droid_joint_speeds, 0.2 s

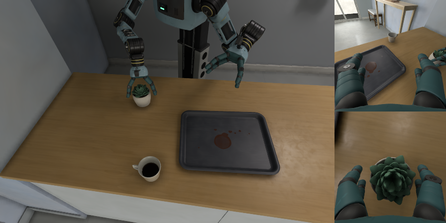R joints 60 -7 -70 68 44 -73 111, 518 171 69, 32 34 -89, 74 -68 0, 112, tips 18 -66 131, 19 66 131, -19 66 131, -19 -66 131. L joints -26 14 72 140 -105 77 -111, 336 484 227, 90 2 -43, 5 -100 4, 112, tips 19 66 131, 19 -66 131, -19 -66 131, -19 66 131. Torso joints 784. Camera 889 745 716, -44 -47 -77, -69 73 -5

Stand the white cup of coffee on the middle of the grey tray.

[0.21, 0.01, 0.19, 0.08, 0.23, -0.50, -0.02, 0.00, 0.000, 0.000, 0.000, 0.000, 0.000, 0.000, 0.000, 0.000, 0.000, 0.000, 0.000, 0.000, 0.31, 0.99, -0.65, -0.57, -0.45, -0.05, 0.55, 0.00, 0.000, 0.000, 0.000, 0.000, 0.000, 0.000, 0.000, 0.000, 0.000, 0.000, 0.000, 0.000, 0.000]
